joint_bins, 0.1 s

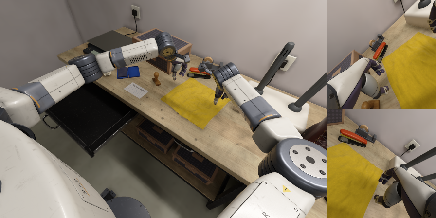R joints 91 22 -97 69 -118 65 -118, 725 -107 999, -2 0 -100, 99 -10 -2, 39, tips 15 20 124, 23 74 125, 6 74 125, -10 40 66, -21 39 60. L joints 76 23 -66 68 51 -73 35, 732 129 1012, -3 1 -100, -99 11 3, 39, tips 15 -20 124, 24 -74 125, 7 -74 125, -10 -40 66, -21 -39 60. Torso joints 720. Base. Camera 166 -186 1510, 52 37 -77, 61 -79 3

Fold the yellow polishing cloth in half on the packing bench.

126 127 128 125 128 126 127 105 128 128 128 128 128 128 128 128 128 128 128 128 128 128 128 127 124 128 120 127 133 126 105 128 128 128 128 128 128 128 128 128 128 128 128 128 128 128 128 128 128 128
